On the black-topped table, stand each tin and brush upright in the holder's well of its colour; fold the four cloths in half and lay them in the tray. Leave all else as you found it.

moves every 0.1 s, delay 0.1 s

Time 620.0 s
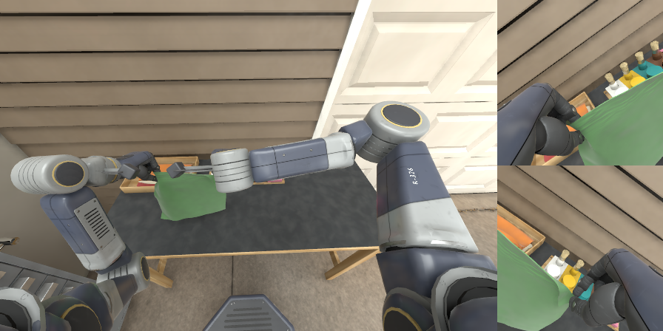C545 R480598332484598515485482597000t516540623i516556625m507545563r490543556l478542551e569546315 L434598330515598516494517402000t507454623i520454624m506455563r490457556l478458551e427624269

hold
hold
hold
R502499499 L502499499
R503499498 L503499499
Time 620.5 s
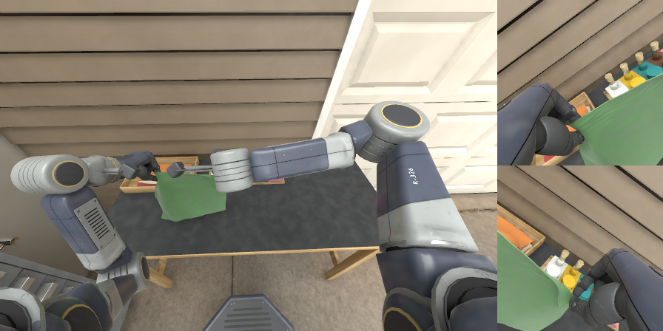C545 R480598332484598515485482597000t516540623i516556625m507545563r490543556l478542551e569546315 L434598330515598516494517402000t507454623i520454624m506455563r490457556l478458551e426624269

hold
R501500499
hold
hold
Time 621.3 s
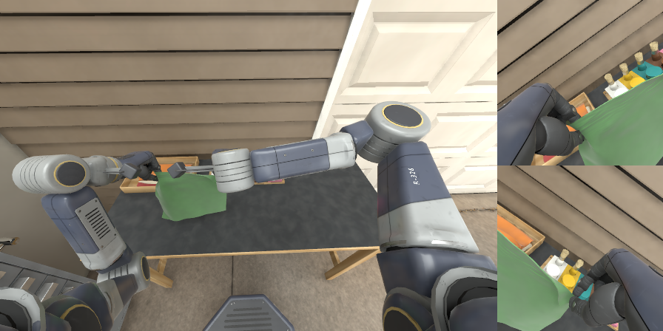C545 R481598332484598515485482597000t516540623i516556625m507545563r490543556l478542551e570546315 L434598330515598516494517402000t507454623i520454624m506455563r490457556l478458551e427624269

B512527500
L495502501500500499500 B516537501
B520546501
B523552501
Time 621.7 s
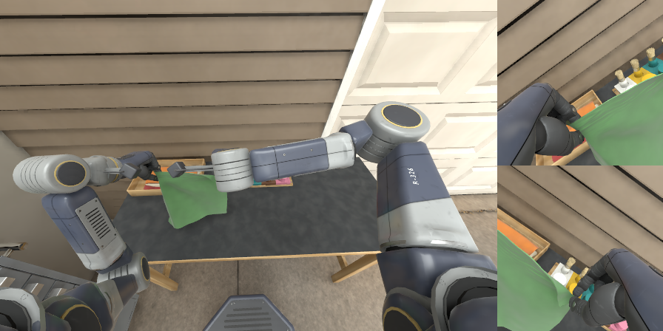C545 R480598333484598515485482597000t516540623i516556625m507545563r490543556l478542551e571546314 L434598330514598516494517402000t507454623i520454624m506455563r490457556l478458551e428624269

B525556500
B526558500
B526557501
B524554501
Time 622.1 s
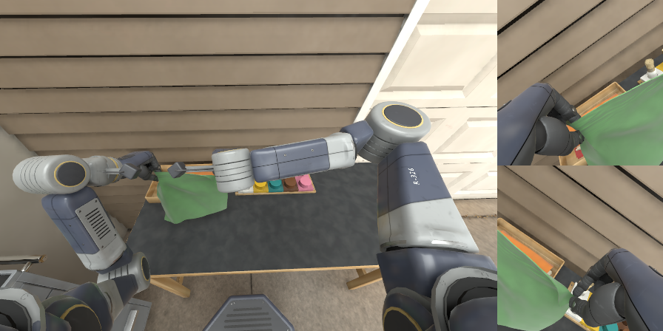C545 R481598332484598515485482597000t516540623i516556625m507545563r490543556l478542551e573546313 L434598330515598516494517402000t507454623i520454624m506455563r490457556l478458551e430624268

B521548501
B518541500
R504498497500500501500 B514532500
B509521500
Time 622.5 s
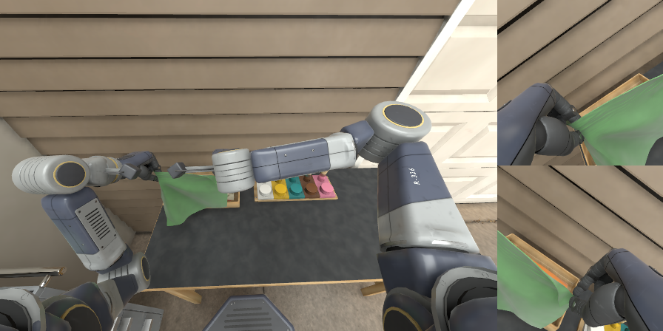C545 R481598332484598515485483597000t516540623i516556625m507545563r490543556l478542551e573546313 L435598330515597516494517402000t507454623i520454624m506455563r490457556l478458551e430624268

B504509501
hold
hold
hold
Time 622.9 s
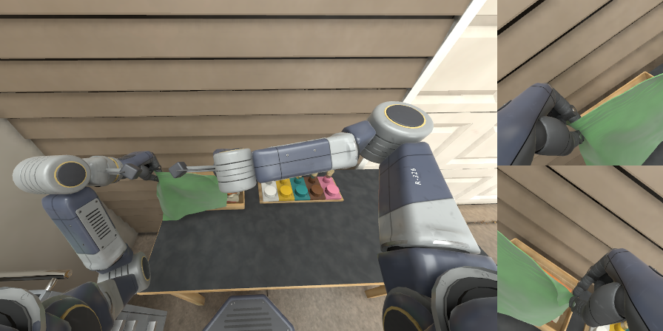C545 R481598332484597515486483597000t516540623i516556625m507545563r490543556l478542551e571546314 L435598330515598516494517402000t507454623i520454624m506455563r490457556l478458551e427624269

hold
hold
hold
hold
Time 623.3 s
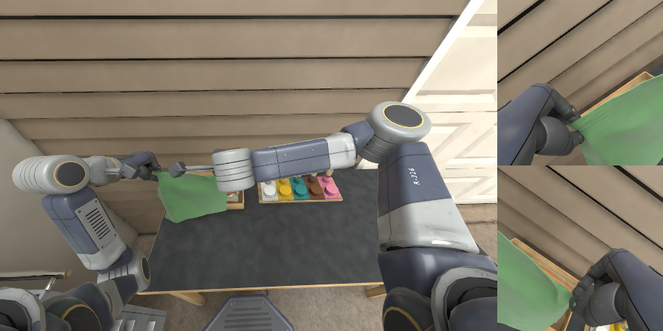C545 R481598332484598515485483597000t516540623i516556625m507545563r490543556l478542551e570546314 L434598330515598516494517402000t507454623i520454624m506455563r490457556l478458551e427624269

hold
hold
hold
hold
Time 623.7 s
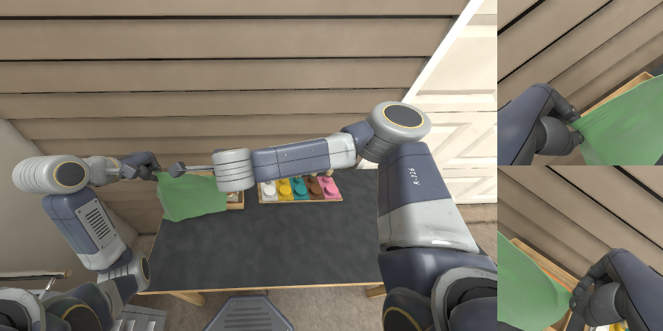C545 R481598332484598515485483597000t516540623i516556625m507545563r490543556l478542551e570546315 L434598330515598516494517402000t507454623i520454624m506455563r490457556l478458551e427624269

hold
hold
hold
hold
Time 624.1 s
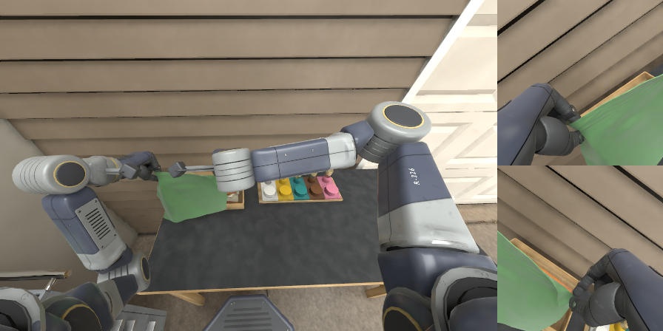C545 R481598332484598515485483597000t516540623i516556625m507545563r490543556l478542551e570546315 L434598330515598516494517402000t507454623i520454624m506455563r490457556l478458551e427624269

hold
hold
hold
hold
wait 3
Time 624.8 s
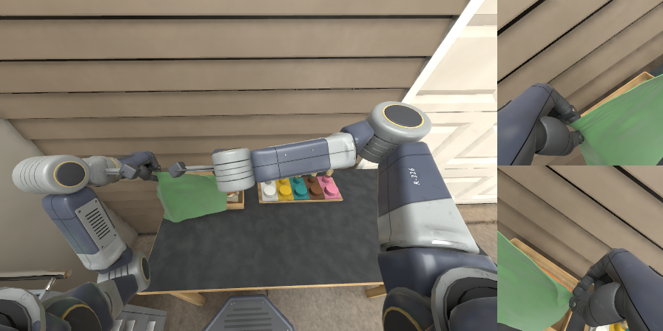C545 R481598332484598515485483597000t516540623i516556625m507545563r490543556l478542551e570546315 L434598330515598516494517402000t507454623i520454624m506455563r490457556l478458551e427624269

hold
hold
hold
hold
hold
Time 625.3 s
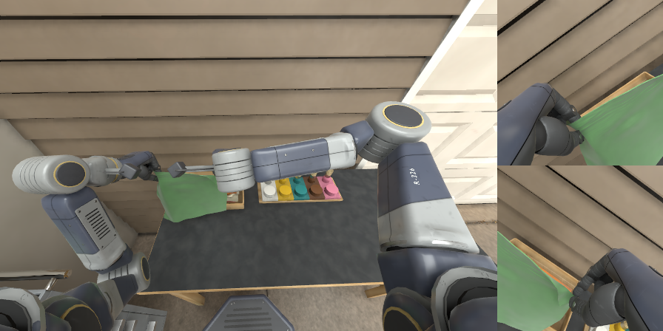C545 R481598332484598515485483597000t516540623i516556625m507545563r490543556l478542551e570546315 L434598330515598516494517402000t507454623i520454624m506455563r490457556l478458551e427624269

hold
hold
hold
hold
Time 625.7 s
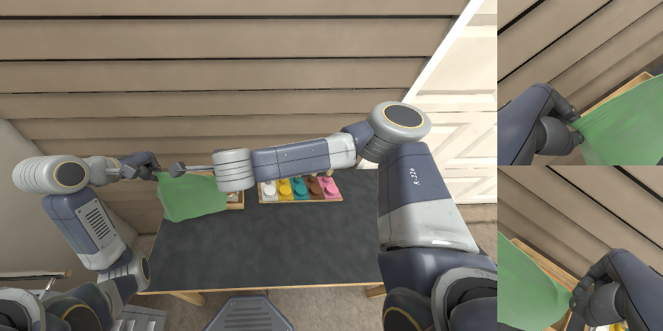C545 R481598332484598515485483597000t516540623i516556625m507545563r490543556l478542551e570546315 L434598330515598516494517402000t507454623i520454624m506455563r490457556l478458551e427624269

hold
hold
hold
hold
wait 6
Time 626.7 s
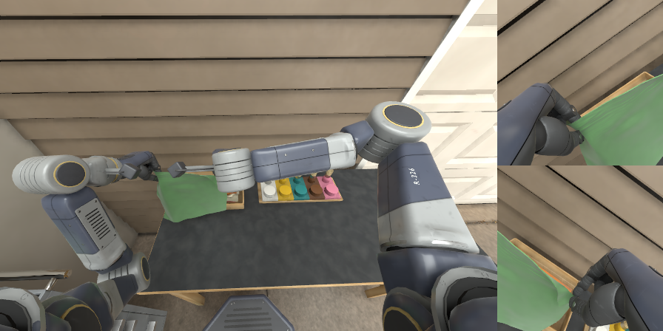C545 R481598332484598515485483597000t516540623i516556625m507545563r490543556l478542551e570546315 L434598330515598516494517402000t507454623i520454624m506455563r490457556l478458551e427624269

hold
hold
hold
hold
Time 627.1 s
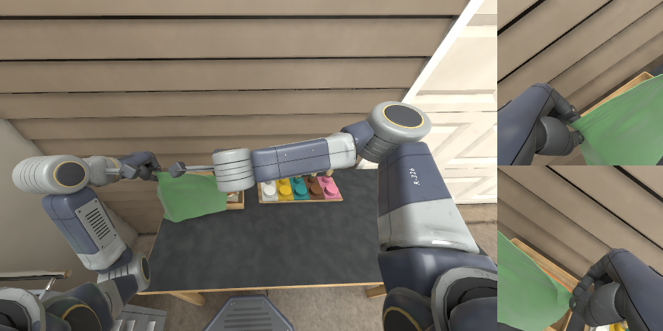C545 R481598332484598515485483597000t516540623i516556625m507545563r490543556l478542551e570546315 L434598330515598516494517402000t507454623i520454624m506455563r490457556l478458551e427624269

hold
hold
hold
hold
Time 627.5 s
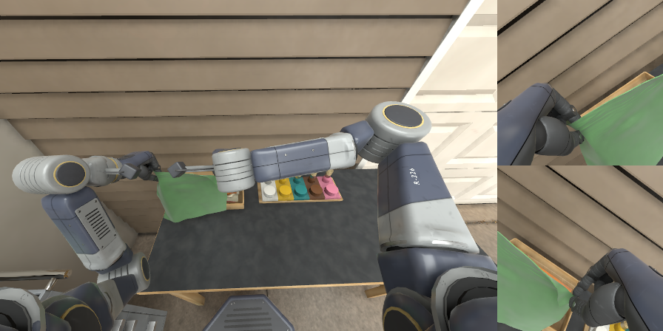C545 R481598332484598515485483597000t516540623i516556625m507545563r490543556l478542551e570546315 L434598330515598516494517402000t507454623i520454624m506455563r490457556l478458551e427624269

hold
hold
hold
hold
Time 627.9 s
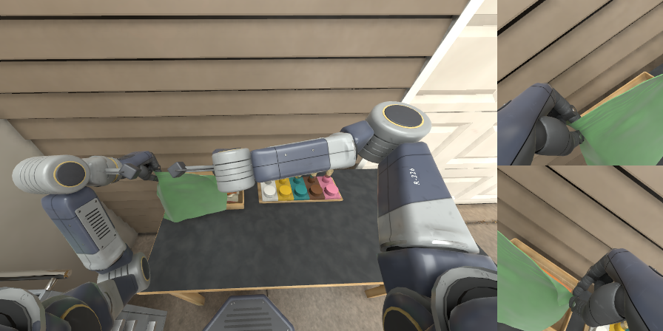C545 R481598332484598515485483597000t516540623i516556625m507545563r490543556l478542551e570546315 L434598330515598516494517402000t507454623i520454624m506455563r490457556l478458551e427624269

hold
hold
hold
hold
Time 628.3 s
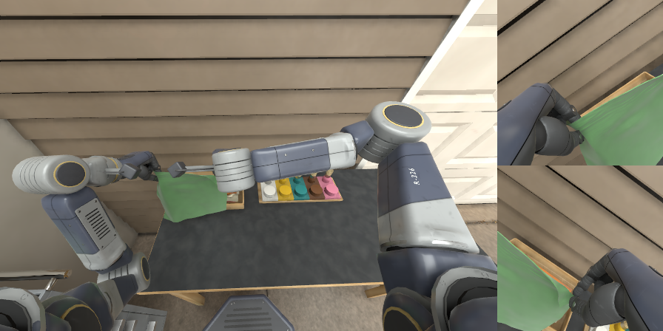C545 R481598332484598515485483597000t516540623i516556625m507545563r490543556l478542551e570546315 L434598330515598516494517402000t507454623i520454624m506455563r490457556l478458551e427624269

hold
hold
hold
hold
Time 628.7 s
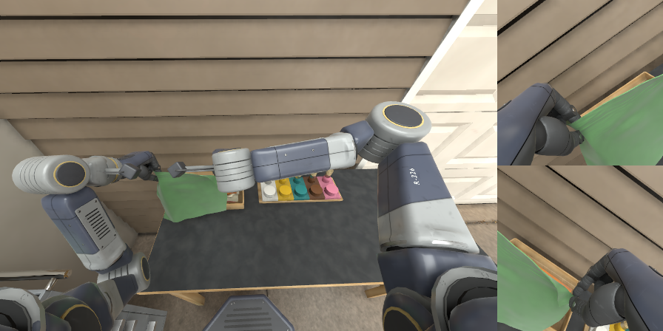C545 R481598332484598515485483597000t516540623i516556625m507545563r490543556l478542551e570546315 L434598330515598516494517402000t507454623i520454624m506455563r490457556l478458551e427624269

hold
R504501500 L503502500
R507503500 L507505501
R510504501501500500500 L510507501501500500500
R512504502 L512508502
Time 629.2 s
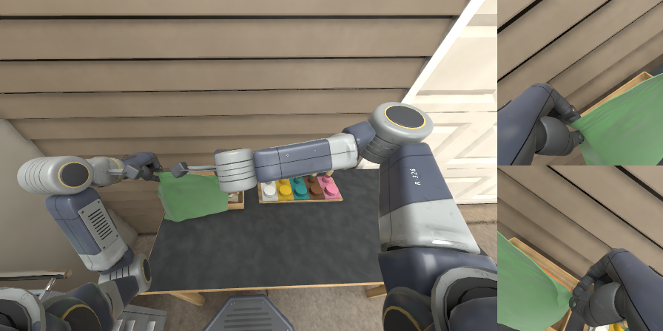C545 R483599332484598515486482597000t516540623i516555625m507545563r490543556l478542551e572547314 L436600331515597516494518402000t507454623i520454624m506455563r490457556l478458551e429625267

R513505503 L513510504501501500500
R513506506501501500500 L513511506
R511506510 L510510510501500500500
R507506514501500501500e509502497 L507507514502500500500
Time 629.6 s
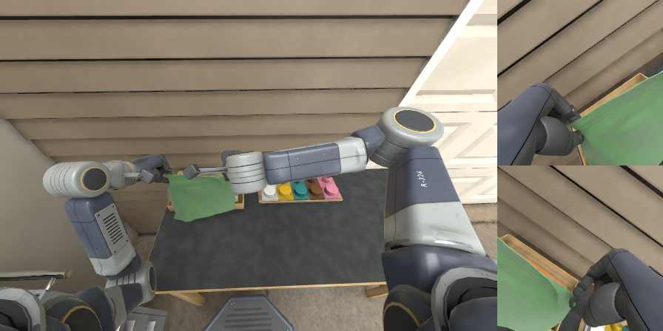C545 R487601335484597516486481597000t516540623i516555625m507545563r490543556l478542551e576548314 L440604333515597517493519402000t507454623i520454624m506455563r490457556l478458551e432628265

R504504517 L503504517
R502502517502500500500 L502503518501500500500
R501502517 L501502518
R501502518 L500501517502500500500
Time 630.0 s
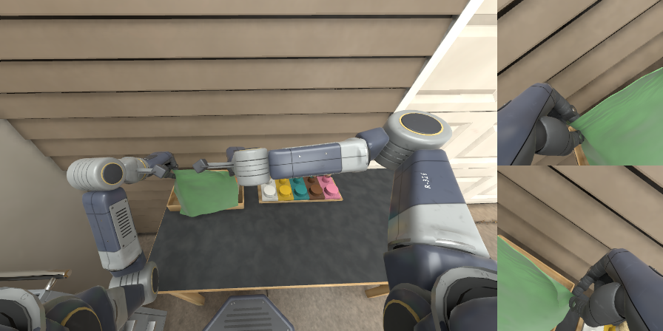C545 R489603342483597518486480597000t516540623i516555625m507545563r490543556l478542551e579549313 L442606340515597519493520402000t507454623i520454624m506455563r490457556l478458551e433628266

R501501518502500500500 L500500517
R501500517e500500500 L501500517502500500500
R500499517502500501500 L500500517
R500499518 L500500517502500500500
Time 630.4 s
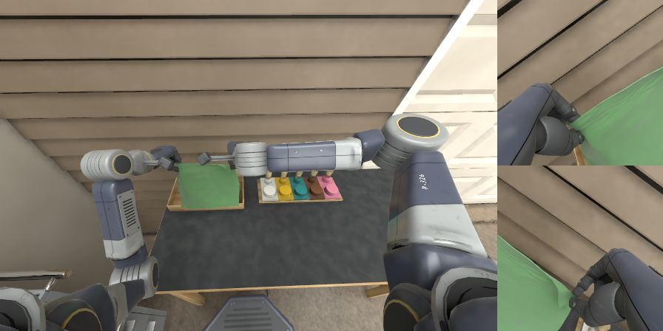C545 R489604350484597520486478597000t516540623i516555625m507545563r490543556l478542551e580551313 L442607348515597521493522403000t507454623i520454624m506455563r490457556l478458551e432626268

R500500518501500500500 L500499518502500500500
R500500517502500500500 L500500518502500500500
R500500517e498501501 L500500517502499500500
R500501517502500501500e497501501 L500501517502499500500
